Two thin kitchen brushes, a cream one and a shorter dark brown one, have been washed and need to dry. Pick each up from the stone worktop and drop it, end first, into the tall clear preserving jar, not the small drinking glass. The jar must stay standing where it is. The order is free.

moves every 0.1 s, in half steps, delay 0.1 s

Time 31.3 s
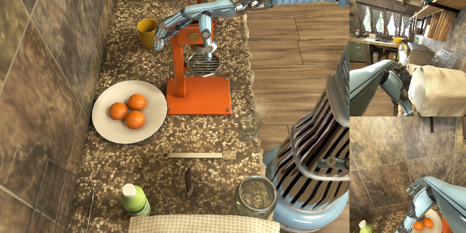C557 R493648388477566428404498529108t516523626i525655627m507655627r489656622l472656603e552670465 L560644292426567504497491600108t516477626i525345627m507345627r489344622l472344603e640637279

hold
Ri499500500m500498500
Ri497500500m499478502r500488503l500497502
Ri494500500m498444491r499453501l502470515
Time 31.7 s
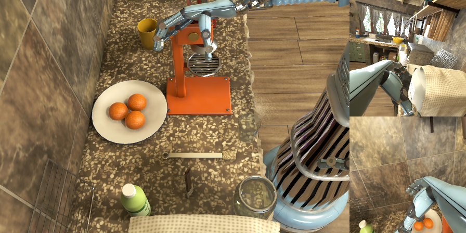C557 R493648388477566428404498529108t516523626i524655627m507654627r489656623l472656603e552670465 L560644292426567504497491600108t516477626i525345627m507345627r489344622l472344603e640637279

Ri493500500m500427472r500421478l507429508
Ri494500500m502439455r501424450l509412473
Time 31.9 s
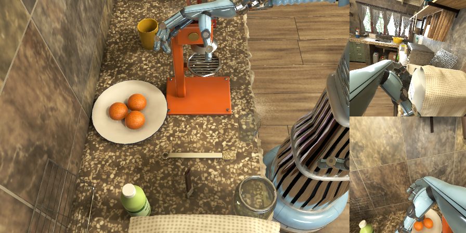C557 R493648388477566428404498529089t516523626i519655627m505601619r488608622l475623618e552670465 L560644292426567504497491600108t516477626i525345627m507345627r489344622l472344603e640637279

Rr501455452l505439449
Rr502486471l502475457
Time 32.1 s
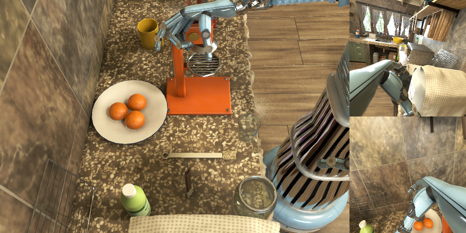C557 R493648388477566428404498529075t516522626i516655627m507572588r489566582l479564587e552670465 L560644292426567504497491600108t516477626i525345627m507345627r489344622l472344603e640637279

Rm500497494r501498495l501496481
Rr501499497l502500496
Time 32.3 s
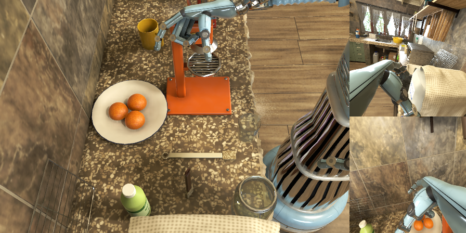C557 R493648388477566428404498529072t516523627i516655627m507569583r490564574l479561569e552670465 L560644292426567504497491600108t516477626i525345627m507345627r489344622l472344603e640637279

Rl502500497
Rt500501500i500498500r500499497l501500494
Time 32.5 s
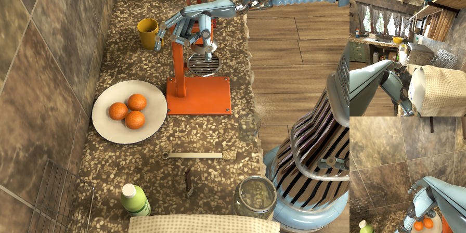C557 R493648388477566428404498529072t516523626i516655627m507569582r490564573l480561567e552670465 L560644292426567504497491600108t516477626i525345627m507345627r489344622l472344603e640637279

R501504496t500508501i500488500
R501510486t500510502i500488500
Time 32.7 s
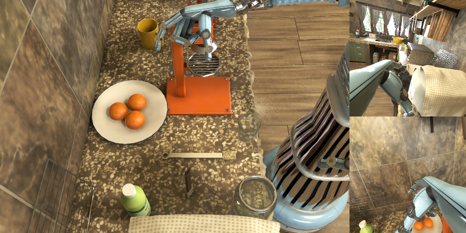C557 R493649388477566428404498529069t516525627i516652627m507569582r491563572l479560564e552670465 L560644292426567504497491600108t516477626i525345627m507345627r489344622l472344603e640637279

R501520468503498500500t500511500i500488500
R501532451506496499500t500512500i500488500
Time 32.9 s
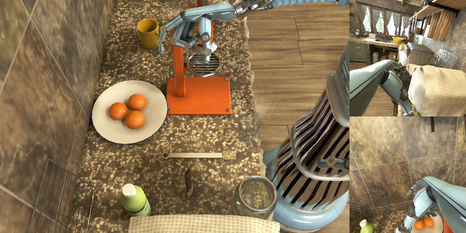C557 R493651385478567429404498528057t516532628i516643627m507569582r490563572l479560563e552671463 L560644292426567504497491600108t516477626i525345627m507345627r489344622l472344603e640637279

R500544436507496498500t500511500i500488500
R502552424507498498500t500507500i500488500
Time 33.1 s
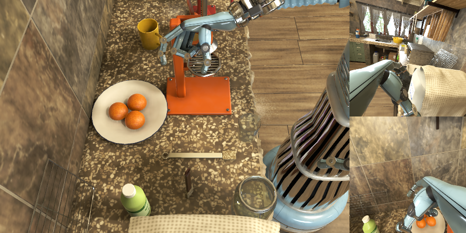C557 R493656378480569430404498527046t516539629i516635627m507569582r490563572l479560563e551672458 L560644292426567504497491600108t516477626i525345627m507345627r489344622l472344603e640637279

R502558417507496498500i500488500
R503560415507496498500t500504498i500488500e501508441
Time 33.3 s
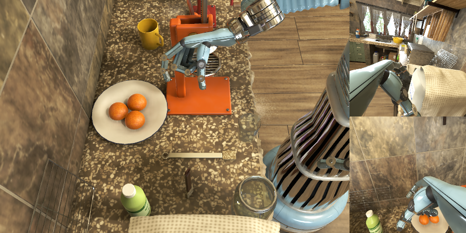C557 R493662368481571432403499525040t516541628i516628627m507569582r490563572l479560563e551674452 L560644292426567504497491600108t516477626i525345627m507345627r489344622l472344603e640637279

R503560415507496498500t500508500i500489500e500498446
R503560415508496499500t500512500i500495500e500484450
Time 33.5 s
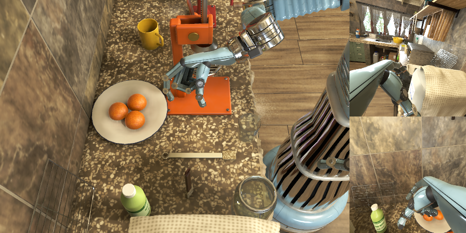C557 R494669359483573434403499524033t516545628i516620627m507569582r490563572l479560563e551674445 L560644292426567504497491600108t516477626i525345627m507345627r489344622l472344603e640637279

R502564417508496499500t500512500i500496500e502488447
R501564421507496498500t500512499
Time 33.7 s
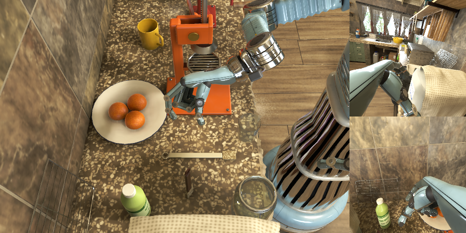C557 R494676350484575436403499522025t517552628i516618627m507569582r490563572l479560563e552672440 L560644292426567504497491600108t516477626i525345627m507345627r489344622l472344603e640637279

R501562428507496498500t499500500i500497500m500500499
R501554441507496498500t499500500i500497500m500499496r500500497l501501497
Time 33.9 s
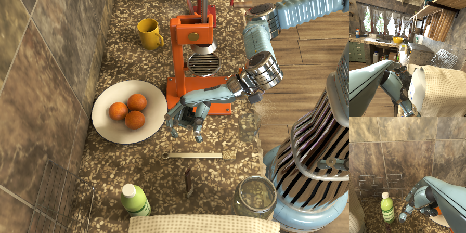C557 R494683342486577438402499521019t517557628i516616627m507570582r490563572l479560563e553673433 L560644292426567504497491600108t516477626i525345627m507345627r489344622l472344603e640637279

R502542457504496498500t499501500i500499500m500499500r500501500l501500500
R500528473501498498500t499505500i500498500m500499497r500500498l501500498
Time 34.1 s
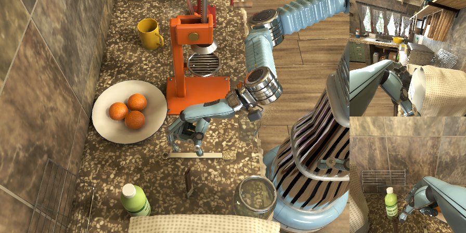C557 R494688337488579439402500519020t517555628i516615627m507569581r491563570l479561561e554674428 L560644292426567504497491600108t516477626i525345627m507345627r489344622l472344603e640637279

R500516487i500502500m500500501r500500502l501500502
R500506497500500500500t499505499
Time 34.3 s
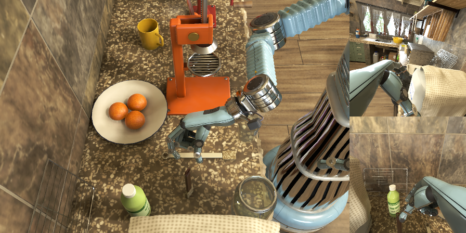C557 R494690335488579439402500519018t517558628i516614627m507569581r491563570l479560562e555674427 L560644292426567504497491600108t516477626i525345627m507345627r489344622l472344603e640637279

Rt499500500i500501500m500499500r500500501l501500501
Rt499500500i500498500m501499497r500500497l501500497
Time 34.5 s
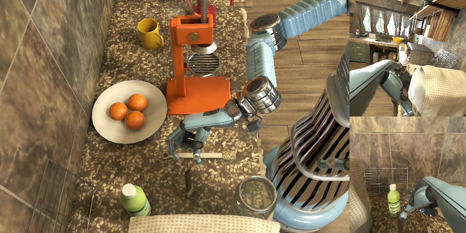C557 R494690335488579440402500519017t517559628i516616627m506570582r491563572l480560563e555674426 L560644292426567504497491600108t516477626i525345627m507345627r489344622l472344603e640637279

Rt499501500i500499500m501499499r500500499l500500499
Rt500503500i501498500m501499497r500500498l500500498
R500500500t499504499i500499500m500499500r500500502l501500502
R501510498t499504499
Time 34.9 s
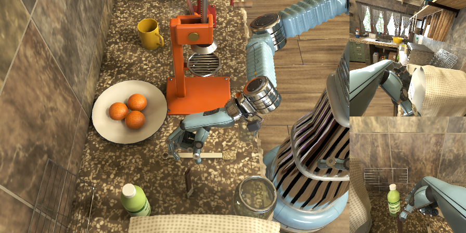C557 R494690335488579439402500519015t517560628i517614627m507570581r491563570l479560561e555674426 L560644292426567504497491600108t516477626i525345627m507345627r489344622l472344603e640637279

R502522494t499504499
R500540490t499501500i500498500e506512495
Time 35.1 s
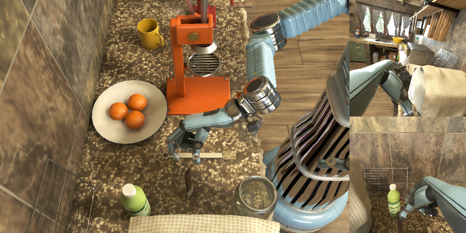C557 R494691335488579440402500519014t517561627i516614627m507570581r491563571l480560562e555675426 L560644292426567504497491600108t516477626i525345627m507345627r489344622l472344603e640637279

R499550484t499501500i500497500m500499497r499500497l500500497e505504494
R498554486t499502500i500498500m500499500r499500499l500500499e502498494
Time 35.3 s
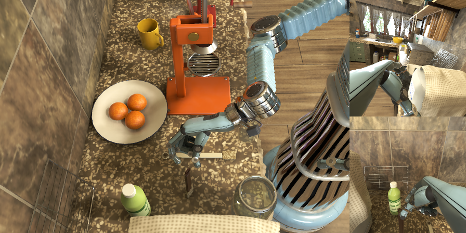C557 R494697333488579440402500519012t517562627i516613627m507570581r491563572l480560563e556676425 L560644292426567504497491600108t516477626i525345627m507345627r489344622l472344603e640637279

R500548487i500498500m501499497r499500497l500500498e502496491
R499534492t499500500i500499500m501499500r500501502l501500501e500496493
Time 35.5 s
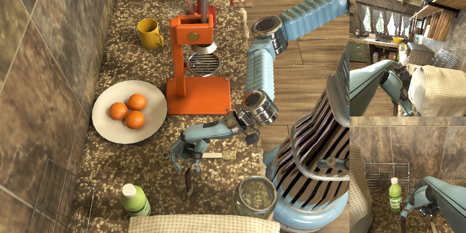C557 R494703331488579440402500519011t517563627i516612627m506569581r490562570l479560561e556676424 L560644292426567504497491600108t516477626i525345627m507345627r489344622l472344603e640637279

R499522494t499501500i500498500m501499497r500501499l501500499e499494494
Rt499500500i500499500m500499500r500501502l501500501
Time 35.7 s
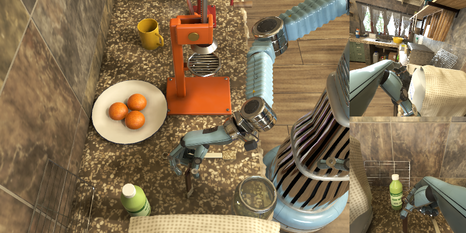C557 R493706330488579439402500519010t517563627i516611627m507569581r491563570l479560561e556675424 L560644292426567504497491600108t516477626i525345627m507345627r489344622l472344603e640637279

Rt499502500m500499497r500500498l501500499 L500498503
R502498501i501498500m500499496r500500497l501500497
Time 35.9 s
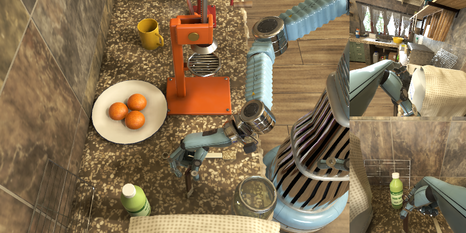C557 R493707330488579439402500519010t518563627i516610627m507569581r491563570l479561562e556675424 L560644292426567504497491600108t516477626i525345627m507345627r489344622l472344603e640637279

Rt499503499i500495500m500500501r500500501l501500501
Rm500500501
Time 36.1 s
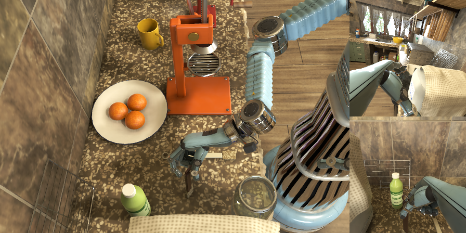C557 R493707330488579439402500519008t518564627i517609627m507569580r491563568l479561560e556675424 L560644292426567504497491600108t516477626i525345627m507345627r489344622l472344603e640637279

Rt499505501i500496500
Ri500495500
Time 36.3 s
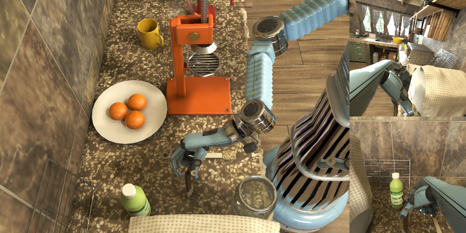C557 R493707330488579439402500519006t517565627i516607627m507569581r491563571l480560562e556675424 L560644292426567504497491600108t516477626i525345627m507345627r489344622l472344603e640637279

Rt499504501
Rt498505498i500495500
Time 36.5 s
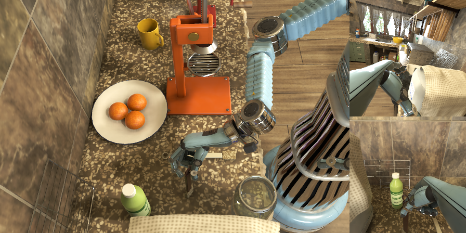C557 R494707330488579439402500519000t518570628i517605628m506568582r491563571l480560563e556675424 L560644292426567504497491600108t516477626i525345627m507345627r489344622l472344603e640637279

Ri500495500
Ri501495500
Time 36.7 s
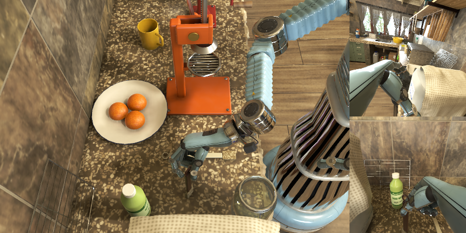C557 R494707330488579440402500519000t517571627i517604628m506568582r491563571l480560563e556675424 L560644292426567504497491600108t516477626i525345627m507345627r489344622l472344603e640637279

Ri501495500
Ri500495500
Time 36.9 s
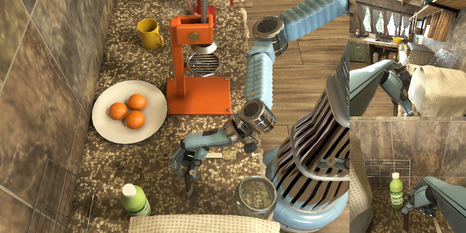C557 R494707330488579439402500519000t517572627i517602628m507569581r491563571l480560563e556675424 L560644292426567504497491600108t516477626i525345627m507345627r489344622l472344603e640637279

Ri500495500
Rt498493502i500495500
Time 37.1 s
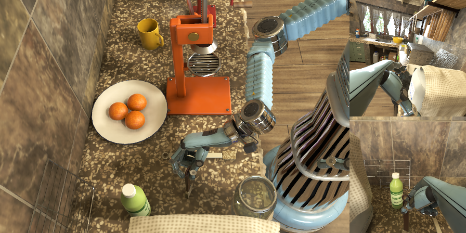C557 R494707330488579439402500519000t518576626i517601628m506568582r491563571l480560563e556675424 L560644292426567504497491600108t516477626i525345627m507345627r489344622l472344603e640637279

Ri500494500
hold
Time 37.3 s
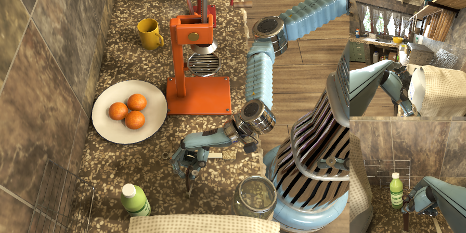C557 R494707330488579439402500519000t517572627i517599628m506568582r491563571l480560563e556675424 L560644292426567504497491600108t516477626i525345627m507345627r489344622l472344603e640637279

Rt499506498i500497499m501501499
Rt500511497i501495498m500500497r500500497l500500497
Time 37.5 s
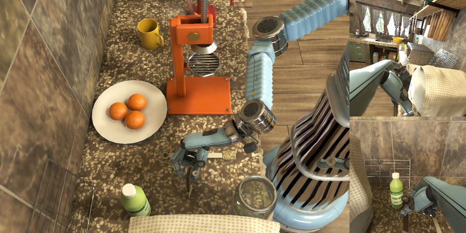C557 R494707330488579439402500519000t517569629i517597628m507568582r491563571l480560563e556675424 L560644292426567504497491600108t516477626i525345627m507345627r489344622l472344603e640637279

Rt499505498i500496499m500501500r499500500l501500500
Rt498497501i500499500r500500501
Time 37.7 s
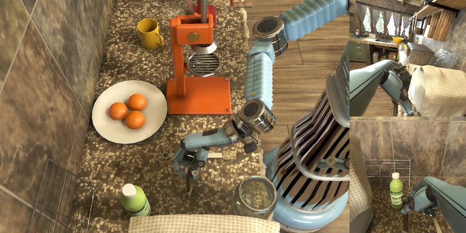C557 R494707330488579440402500519000t518575627i518596627m507569581r491563570l479561561e556675424 L560644292426567504497491600108t516477626i525345627m507345627r489344622l472344603e640637279

Rt498498500i500496499m500499499r499500500l501500500
Rt499502500i501493498m500499496r500500496l501500497
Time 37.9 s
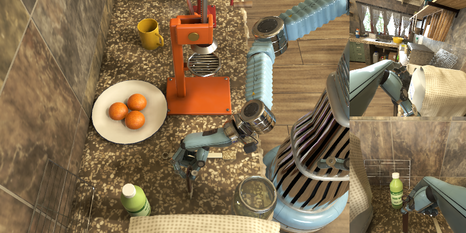C557 R494707330488579440402500519000t518574627i518596628m507569581r491563571l479560562e556675424 L560644292426567504497491600108t516477626i525345627m507345627r489344622l472344603e640637279

Rt499506498i501491497
Rt500508496i502490498m500499496r500500496l501500496
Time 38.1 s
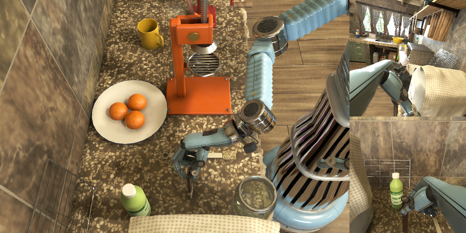C557 R494707330488579440402500519000t517572628i518594627m507569581r491563569l479561560e556675424 L560644292426567504497491600108t516477626i525345627m507345627r489344622l472344603e640637279

Rt499508496m501499496r500500496l501500497
Rm501499496l501500497
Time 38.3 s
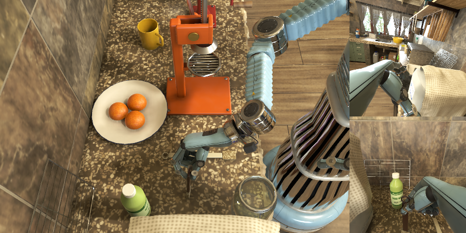C557 R494707330488579440402500519000t518574627i518593627m507569580r491562567l479561558e556675424 L560644292426567504497491600108t516477626i525345627m507345627r489344622l472344603e640637279

Rm501499496r500500496l501500497
Rm500499496r499500496l500500497
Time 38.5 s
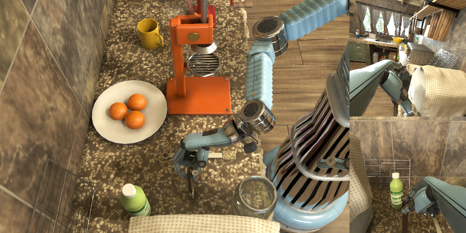C557 R494707330488579440402500519000t517574626i519593627m507569577r491562565l479561556e556675424 L560644292426567504497491600108t516477626i525345627m507345627r489344622l472344603e640637279

Rm500499496l500500497
R502494501m500499496r499500497l500500497
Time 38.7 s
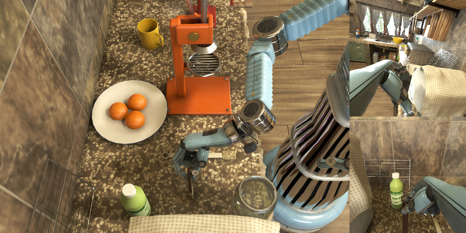C557 R494707330488579440402500519000t517574626i519593627m507569576r491562562l479561554e556675424 L560644292426567504497491600108t516477626i525345627m507345627r489344622l472344603e640637279

R502486501500498500500
R502468501500494500500t501507498m500499496r500501498l500501498
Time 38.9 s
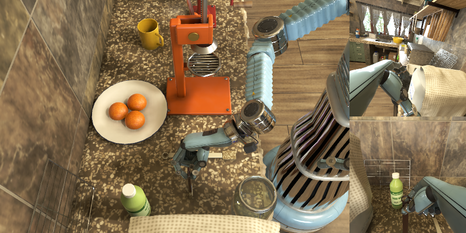C557 R494706330488579439402500519000t516574626i519593627m507569574r490562561l479561553e556675424 L560644292426567504497491600108t516477626i525345627m507345627r489344622l472344603e640637279

R504450501500488500500
R511430498500478500500m500500496r500502499l500501498
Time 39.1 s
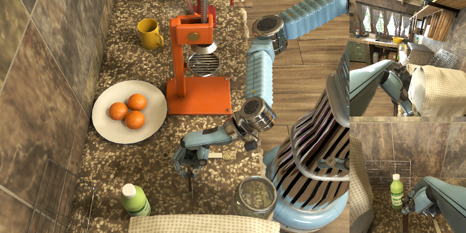C557 R494702330490579439401500516000t516573626i519593627m507569572r491562560l478562552e555673426 L560644292426567504497491600108t516477626i525345627m507345627r489344622l472344603e640637279

R515412496500470500500e479454535
R524404495500466500500m500500496r499502499e480448537
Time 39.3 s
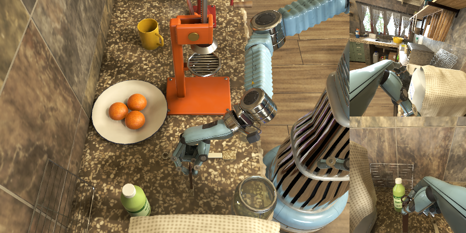C557 R496694329496579439400500507000t516573627i519593627m507569571r491563559l478562551e553668429 L560644292426567504497491600108t516477626i525345627m507345627r489344622l472344603e640637279

R533404492500464500500e483450533
R542410487500462500500e488454526
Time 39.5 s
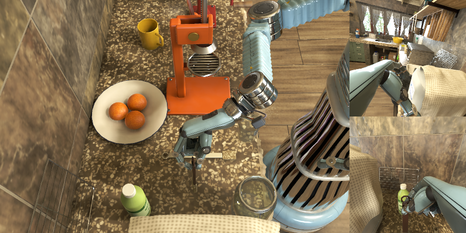C557 R499683329504579439400500494000t516573627i519593627m507569569r490564558l478562551e551663433 L560644292426567504497491600108t516477626i525345627m507345627r489344622l472344603e640637279

R552414484500462500500m500499497r500501499
R563422482500462500500
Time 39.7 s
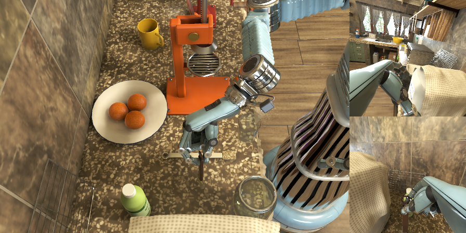C557 R504674327512579440402500480000t517573627i519593627m507569568r490564558l478562551e550658435 L560644292426567504497491600108t516477626i525345627m507345627r489344622l472344603e640637279

R573434479500462500500
R579448477498462499500
